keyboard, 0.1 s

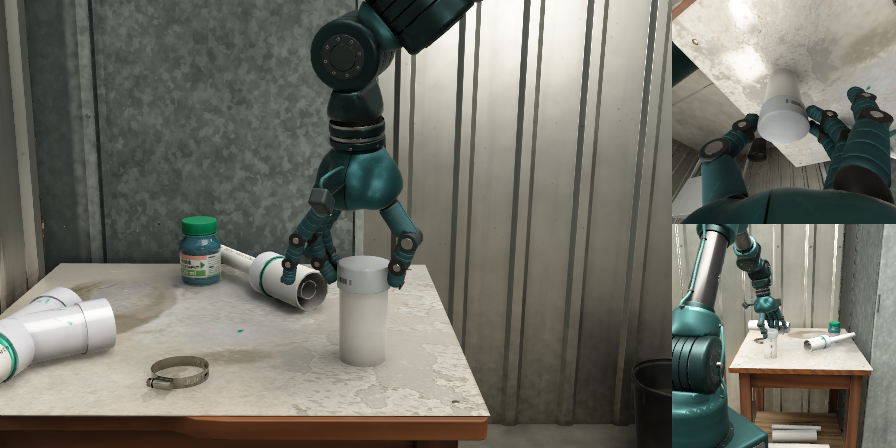R 32 257 877, 6 98 17, -92 -1 39, 56, tips 0 -39 145, 35 78 145, 12 34 147, -12 35 147, -35 83 144. Camera 366, 0 23 97, 100 -1 0

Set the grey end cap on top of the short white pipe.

> thumb 0 -2 0 middle 0 1 0 ring 0 2 0
